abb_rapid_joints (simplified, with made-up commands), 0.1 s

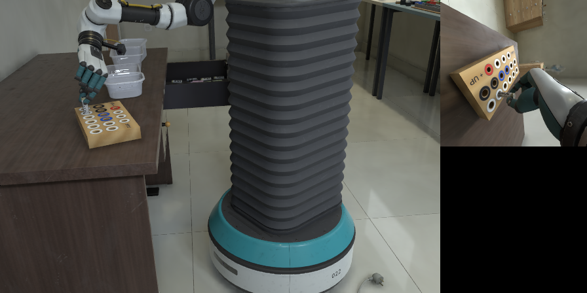R joints 38 -3 66 38 -73 -106, 644 -91 805, 57 4 -82, -6 100 1, 2, tips 16 34 124, 16 58 125, 6 45 63, -11 43 56, -22 42 51. Torso joints 343. Base. Camera 977 961 1141, -53 -73 -42, -80 60 -3
MoveAbsJ [37.9,-3.2,65.7,38.1,-72.7,-106.4], v10, fine, tool0;
g_MoveTo 2.3;
Set_thumb [16.0,34.4,124.1];
Set_index [16.1,58.4,125.3];
Set_middle [6.1,45.0,62.6];
Set_ring [-10.5,43.2,55.8];
Set_little [-22.0,41.8,50.6];
Set_torso [343.3];
Set_base [0.0,0.0,0.0];

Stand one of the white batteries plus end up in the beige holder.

MoveAbsJ [37.9,-3.2,65.3,38.2,-72.3,-106.7], v20, fine, tool0;
g_MoveTo 0.0;
Set_thumb [17.5,45.4,120.9];
Set_index [17.6,48.1,121.7];
Set_middle [6.0,45.0,62.5];
Set_ring [-10.2,42.6,55.9];
Set_little [-21.5,41.8,50.6];
Set_base [-0.1,-0.1,0.0];
